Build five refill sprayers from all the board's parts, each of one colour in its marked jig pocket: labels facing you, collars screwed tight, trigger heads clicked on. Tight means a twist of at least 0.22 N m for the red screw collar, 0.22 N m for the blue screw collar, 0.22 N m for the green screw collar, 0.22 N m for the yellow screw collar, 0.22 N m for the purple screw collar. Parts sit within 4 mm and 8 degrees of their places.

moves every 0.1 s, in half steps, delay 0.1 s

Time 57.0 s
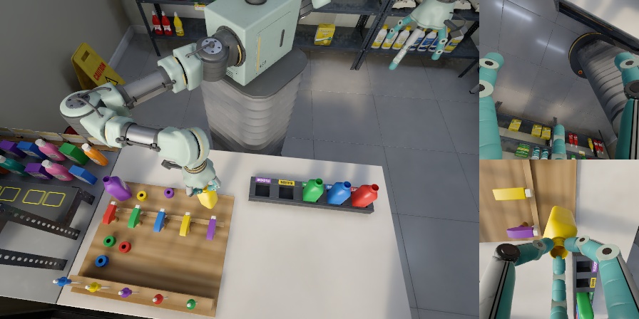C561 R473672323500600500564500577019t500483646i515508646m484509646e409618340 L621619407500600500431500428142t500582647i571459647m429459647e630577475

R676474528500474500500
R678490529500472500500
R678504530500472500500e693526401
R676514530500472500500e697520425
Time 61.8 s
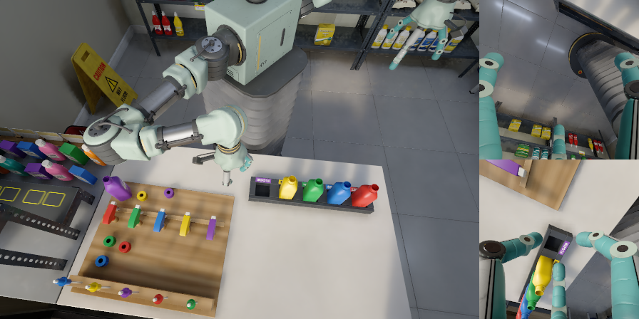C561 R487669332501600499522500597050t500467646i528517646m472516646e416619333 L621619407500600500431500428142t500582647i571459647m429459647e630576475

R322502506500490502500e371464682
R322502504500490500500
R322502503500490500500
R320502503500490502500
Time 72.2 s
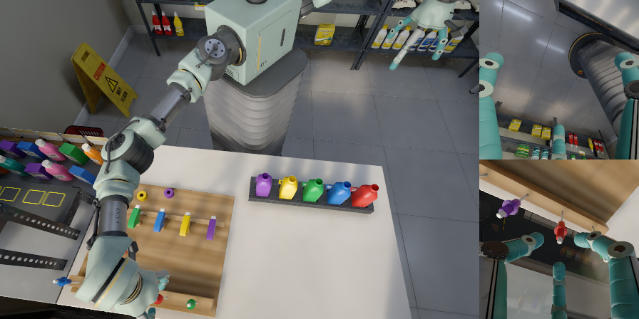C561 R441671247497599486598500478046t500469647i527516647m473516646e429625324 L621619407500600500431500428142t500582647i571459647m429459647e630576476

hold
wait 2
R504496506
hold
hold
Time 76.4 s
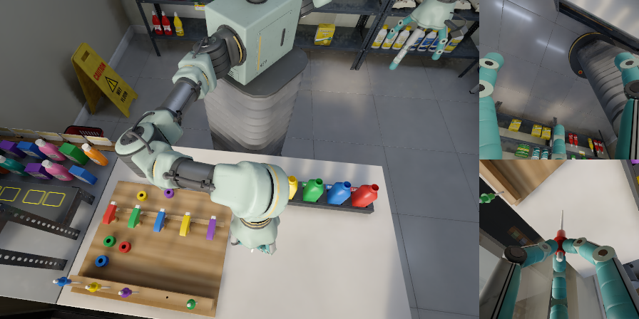C561 R511642279503599488595501531009t500489646i511507646m488507646e453608315 L621619407500600500431500428142t500582647i571459647m429459647e630576475

R663486582502464500500i492496496
R663488582502466500500
R663488582502466500500
R663490582500464500500
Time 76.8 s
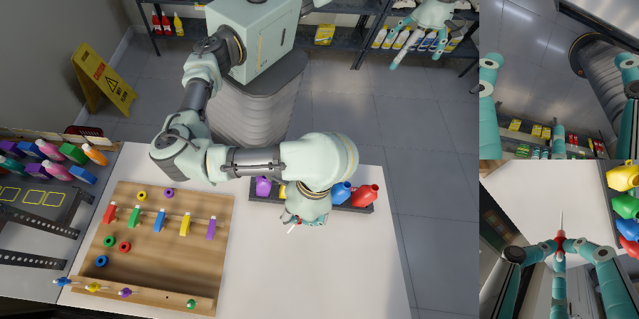C561 R535640290504599489588501547009t500489646i511507646m488507646e468606313 L621619407500600500431500428142t500582647i571459647m429459647e630576475

R663492584500464500500
R663494584500464500500
R663494582500464500500
R663496582500464500500
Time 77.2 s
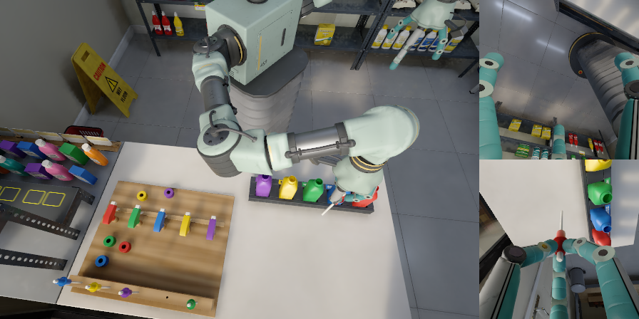C561 R562639303506599491577502564009t500489646i511507646m488507646e492603315 L621619407500600500431500428142t500582647i571459647m429459647e630576476

R661498582500464500500
R657498580500466500500t500506497i490496495m509496496
R645500574500468500500t500507497i489495494m510496495
R619500562500474500500i488494494m511495495
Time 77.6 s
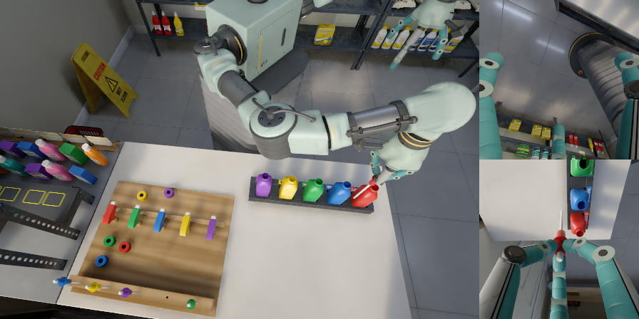C561 R589639316506600493562502578009t500489646i511507646m488507646e517600324 L621620407500600500431500428142t500582647i571459647m429459647e630576476

R591500547498480498500
R552498529498488498500t500507496
Rt500505498i491496496m507497497
R502496504m507497496
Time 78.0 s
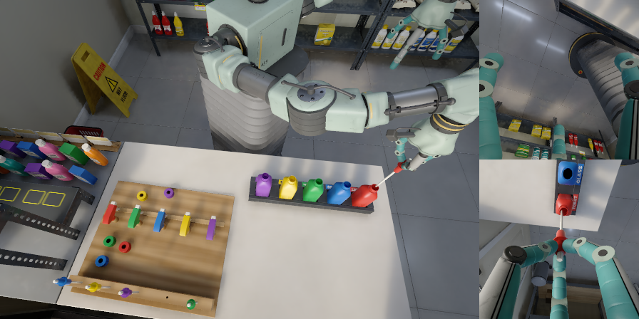C561 R607640325507600493552502585009t500489646i511507646m489507646e534599336 L622620408500600500431500428142t500582647i571459647m429459647e630576476

Ri491496495
hold
hold
hold
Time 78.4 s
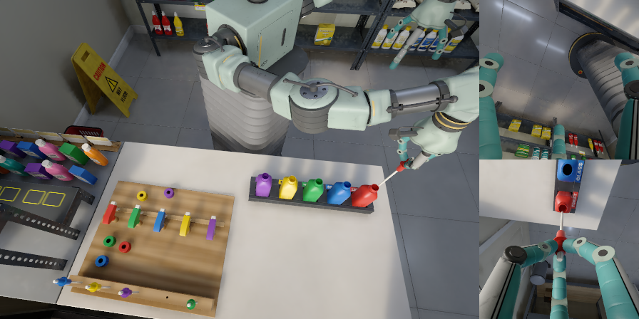C561 R608640325507599493551502586010t500489647i511507646m488508646e535599337 L621619407500600500431500428142t500582647i571459647m429459647e630576476

hold
R492498500
R490498500
hold
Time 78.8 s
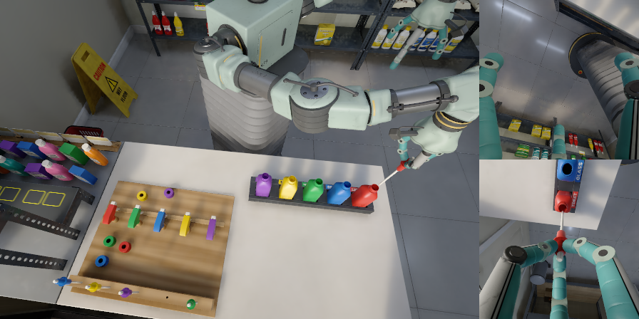C561 R608640325507599493551502586010t500489646i511508646m488508646e535599337 L622620408500600500431500428142t500582647i571459647m429459647e630576476

hold
hold
hold
R494506498502500500500
R494518496504500498500
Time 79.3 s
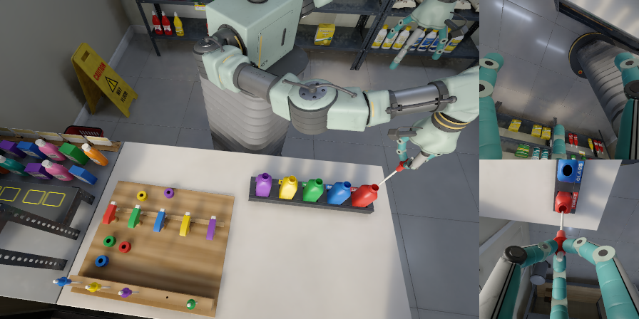C561 R607640325507599493551502586010t500489646i511508646m488508646e534599337 L622620408500600500431500428142t500582647i571459647m429459647e630576476

R494540496
R494560498
R496580500e502566486
R496594500e500578486
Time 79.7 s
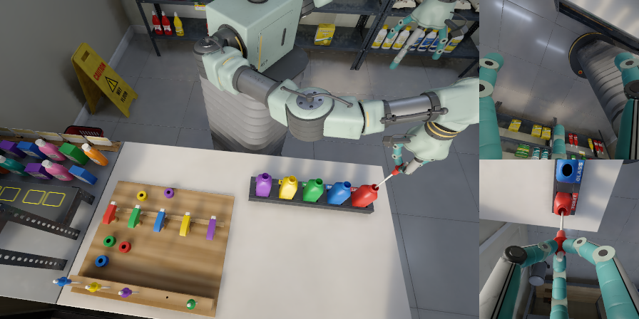C561 R607647324508600495551500586010t500489646i511508646m488508646e533603335 L622620408500600500431500428142t500582647i571459647m429459647e630576476

R496602502
R496604502
R496602502
R496598502
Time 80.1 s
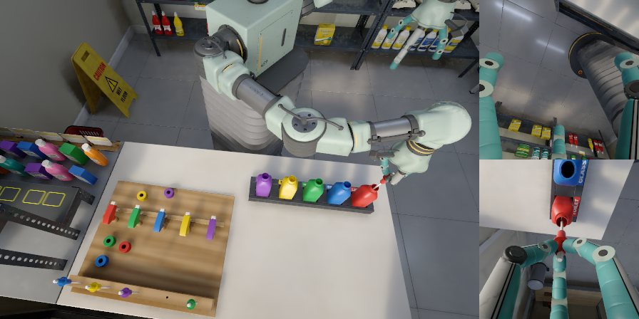C561 R607663324508600495551500586010t500489646i511508646m488508646e532615332 L622620407500600500431500428142t500582647i571459647m429459647e630576476

R496584502
R496566502
R496540502
R496520502
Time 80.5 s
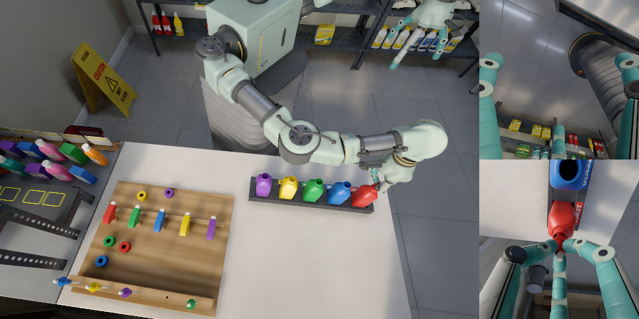C561 R607677324508600495551500586010t500489646i511508646m488508646e531625331 L622620407500600500431500428142t500582647i571459647m429459647e630576476

hold
hold
R496498500t500504498i493498497m506497498
Rt500501499i498499499m502499499
Rt500499500i501500500m499500500
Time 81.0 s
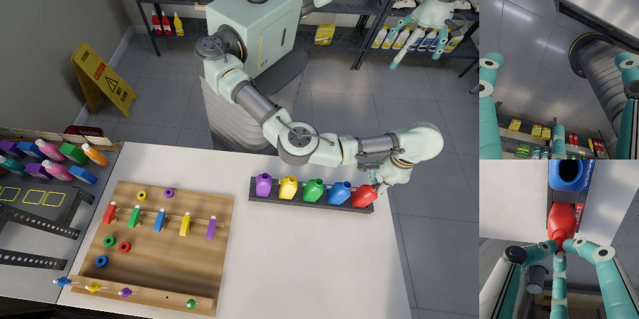C561 R607679324508600495551500586010t500489646i511508646m488508646e531627331 L621619408500600500431500428142t500582647i571459647m429459647e630576476

R498492502t500498500i502501500m498501500
R498464502t500497500i503502500m497502500
R492430500t500496500i503502500m496502500
R468398494500506498500t500487500i510505500m490506500
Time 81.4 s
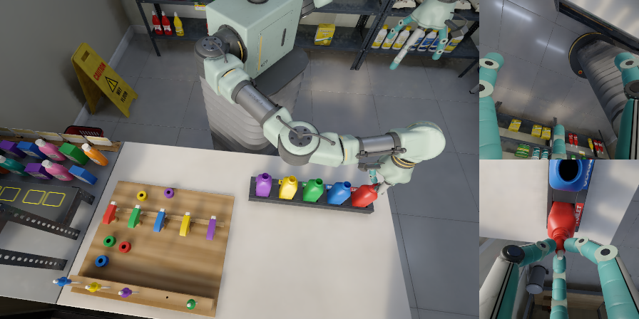C561 R607676324508600495551500586015t500486647i514509647m486509646e531626331 L622620407500600500431500428142t500582647i571459647m429459647e630576476

R434388485498512498500t500483500i512506500m487507500
R390416472498522496500m490505500
R357452462498528496500
R337488454498532496500
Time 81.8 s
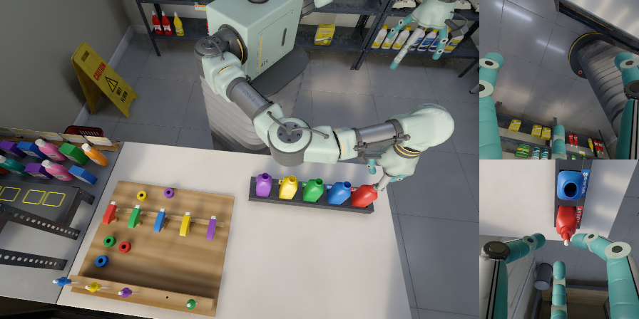C561 R596661322509599493557501582043t500470647i525515647m474515646e524616326 L622620408500600500431500428142t500582647i571459647m429459647e630576476

R329504452496534496500e345530436
R327510454496534496500
R327508456494534496500i501500500
R329508458494534496500
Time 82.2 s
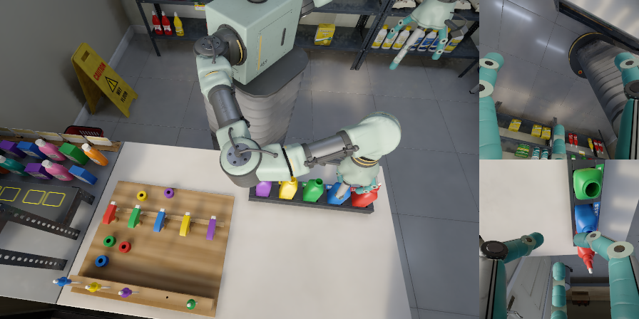C561 R569661314511599489572500570046t500469647i526515647m473515646e498619315 L621619407500600500431500428142t500582647i571459647m429459647e630576476

R329508458494536496500
R331508458496536496500
R331508456496536498500
R331508456494534498500
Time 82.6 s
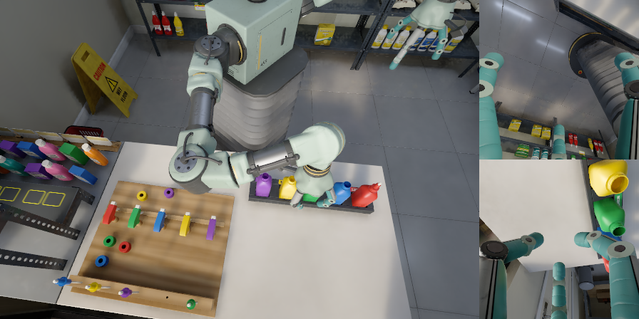C561 R542663306511598483584500554046t500469647i527515647m473515646e470623312 L621619407500600500431500428142t500582647i571459647m429459647e630576476

R331508456494534498500
R331508458494534498500
R331508458494534498500
R333508458492534498500
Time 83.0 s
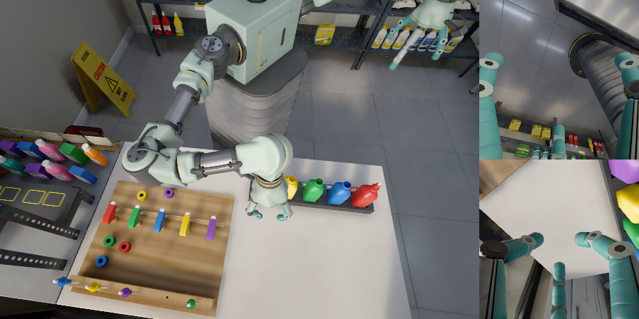C561 R514664298509597478593500537046t500469647i527515647m473515646e443623317 L621619407500600500431500428142t500582647i571459647m429459647e630576476

R333506458492534500500
R333506458492534500500
R333506458492534500500e393470583
R333506456492536500500e405472585
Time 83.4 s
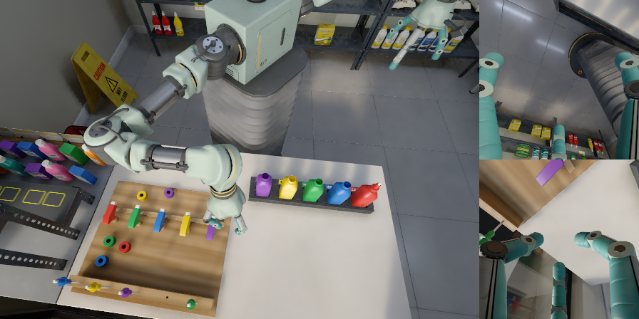C561 R486666291505596473598500518046t500469647i527515647m473515646e420620330 L621619407500600500431500428142t500582647i571459647m429459647e630576475

R333506456492536500500e417478583
R333506456492534500500
R333506458492534500500
R333508458492534500500
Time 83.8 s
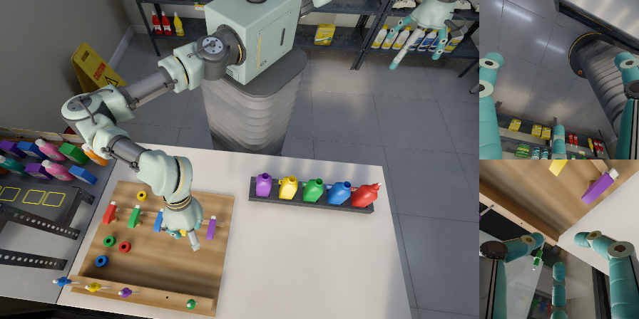C561 R459668283500595469600500499046t500469647i527515647m473515646e405615344 L621619407500600500431500428142t500582647i571459647m429459647e630576475

R333508458492536502500
R333506458492536502500
R333506458492534504500
R333506456492534504500e486504524
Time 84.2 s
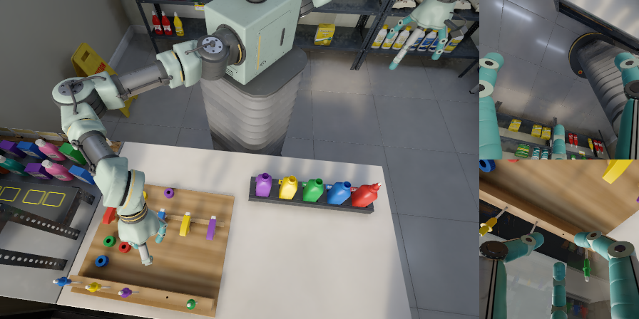C561 R431669275493594466598500479046t500469647i527515647m473515646e398612354 L621619407500600500431500428142t500582647i571459647m429459647e630576475

R333506456492534504500e492510514
R333506456492534504500e500514498
R335506458492534504500
R343506460492534504500
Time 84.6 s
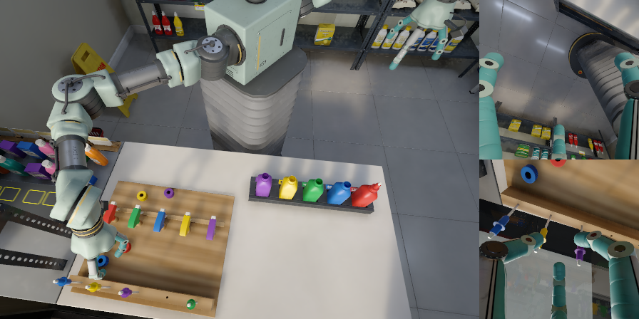C561 R404671267485592464592500461046t500469647i527515647m473515646e396613357 L621619407500600500431500428142t500582647i571459647m429459647e630577475

R353506462492532504500
R378504468494526504500
R408502477496520504500
R446498487
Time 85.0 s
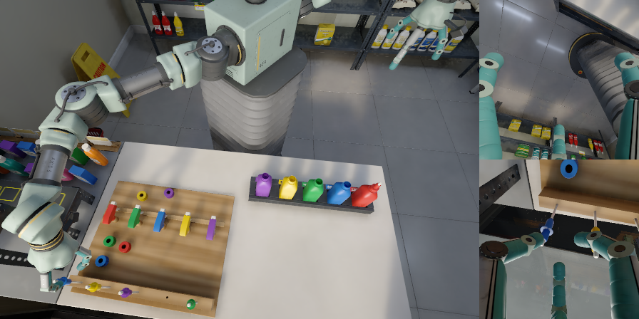C561 R380673261477591464584500446046t500469647i527515647m473515646e398615353 L621619407500600500431500428142t500582647i571459647m429459647e630577475

R476496496498506502500
hold
R500496502
hold
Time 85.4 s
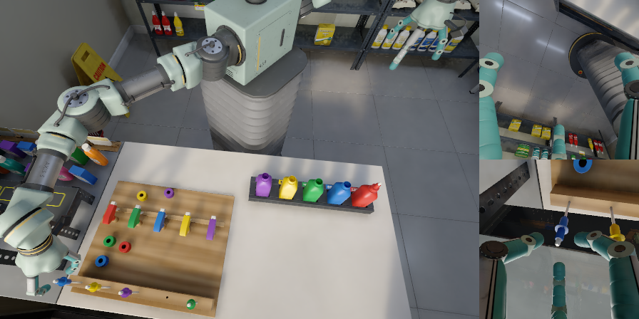C561 R375673260475590465582500443046t500469647i527515647m473515646e400616351 L621619407500600500431500428142t500582647i571459647m429459647e630577475

hold
R498512496t500508500i493496500m506496500
R494526490498498500500t500512500i489494500m509495500
R492538486t500512500i489494500m510495500
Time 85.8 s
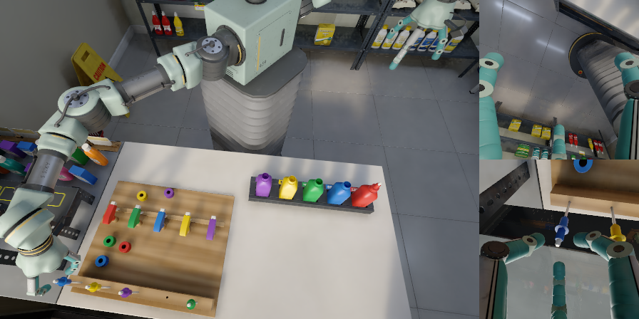C561 R375674259475590465582500443040t500473647i524514647m476514646e400616350 L621619407500600500431500428142t500582647i571459647m429459647e630577475

R490538486t500512500i489494500m510494500
R492530490t500505500i495497500m510494500
R494520494t500505500i495497500m504498500
R496510500t500504500i496498500m504498500
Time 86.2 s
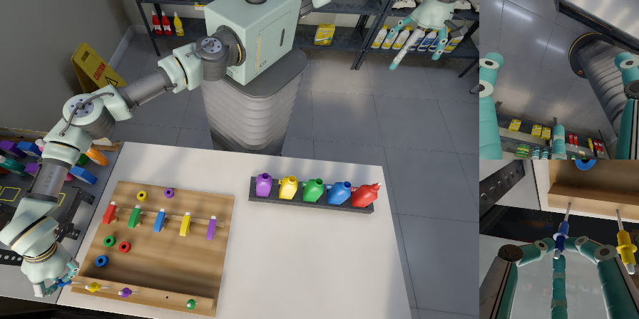C561 R373680256475590464582500443014t500485647i514508647m487507647e403618347 L621619407500600500431500428142t500582647i571459647m429459647e630577475

R498504502t500503499i496498498m502499499
Rt500505497i493496496m508495496
Rt500508496i490494494m512493493
Rt500508496
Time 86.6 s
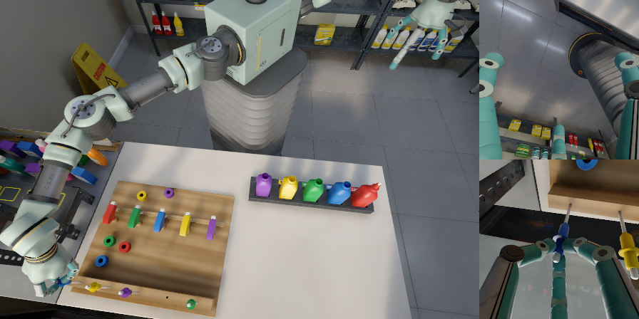C561 R373681256475590464582500443011t500487646i511507646m488507647e404619346 L621619407500600500431500428142t500582647i571459647m429459647e630577475

hold
hold
R500500502
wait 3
R502462502
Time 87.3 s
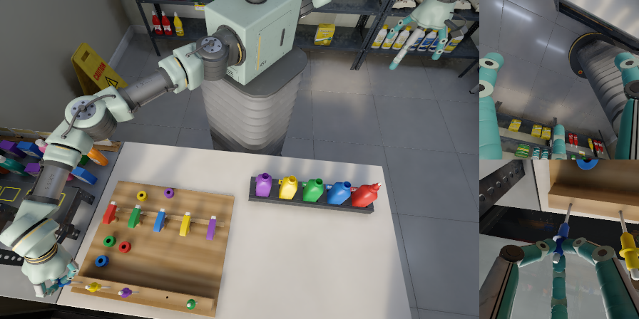C561 R373681256475590464582500443010t500487646i510506646m488507646e404619346 L621619407500600500431500428142t500582647i571459647m429459647e630577475

R502422504
R504374508e494478508
R514350520500496500500e490468514
R537356545500490500500
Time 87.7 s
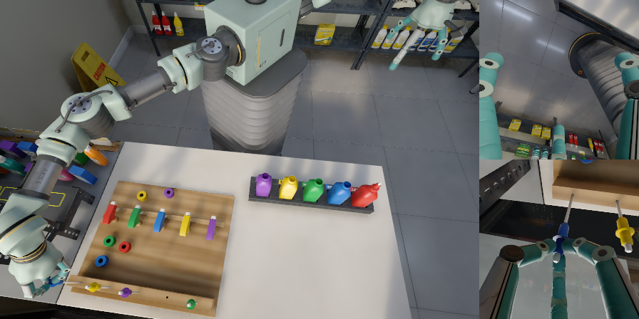C561 R374666256476590464583500444010t500487646i511507646m488507646e403616347 L621619407500600500431500428142t500582647i571459647m429459647e630576475

R563382571502482500500
R591428593502474502500
R611472608502470500500e445484601
R628504612504466500500e453496595
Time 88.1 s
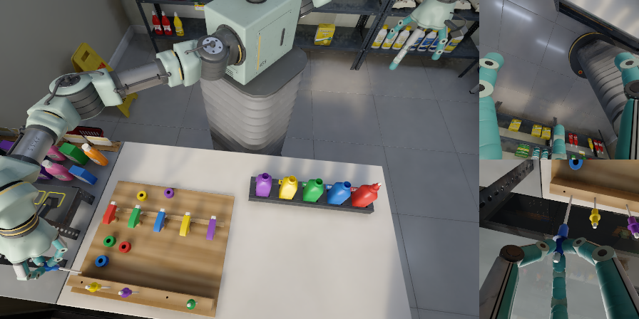C561 R384651266479590462588501452010t500487646i511507646m488507646e397610356 L621620407500600500431500428142t500582647i571459647m429459647e630577476

R645516606504464498500e465504576
R657514596506462498500e479500550
R667508584506462498500e492502520
R671500572506462500500
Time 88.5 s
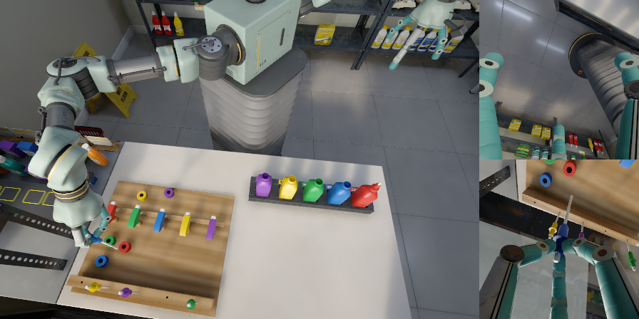C561 R407653282486591460596502470010t500487646i511507646m488507646e390610370 L621619407500600500431500428142t500582647i571459647m429459647e630577475

R675494564504462500500
R675490556504462500500
R677488553504462498500
R677486550506462500500
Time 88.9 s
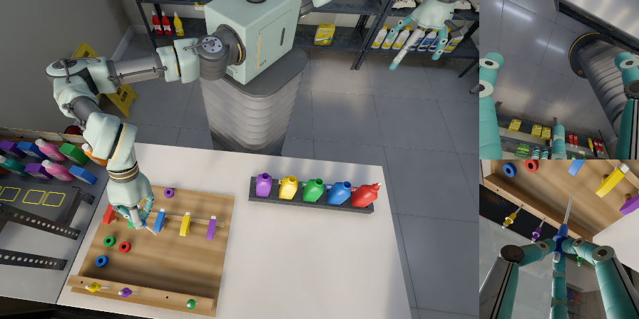C561 R435653292494591459600503491010t500487646i511507646m488507646e391609368 L621620407500600500431500428142t500582647i571459647m429459647e630576475

R679484549506464500500e560514391
R677484548504464500500
R677484546504464500500
R675484546504464500500
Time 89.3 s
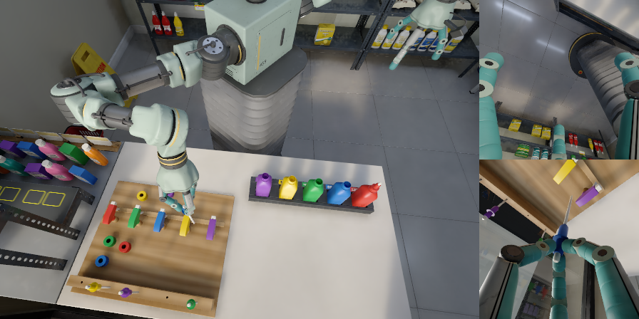C561 R465650299501592461599503511010t500487646i511507646m488507646e399610353 L621620407500600500431500428142t500582647i571459647m429459647e630577475

R677484546504464502500
R677484546504464502500t499508496i492495496m510493494e668560362 Le500500496
R677482548502464502500e678534380 Le500500494
R677480548502464502500e675496404 Le500500494
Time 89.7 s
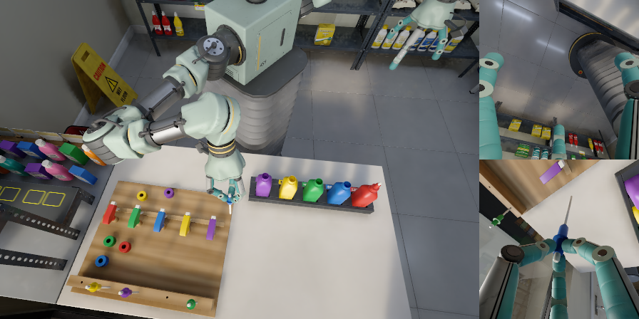C561 R494649306508593464595504531010t500487646i511507646m488507646e420619330 L621619407500600500431500428142t500582647i571459647m429459647e630576475

R675478548502464502500e671468426
R675480546502464502500e663450444
R675480546502464502500e665446460
R675480546500464502500e666456472
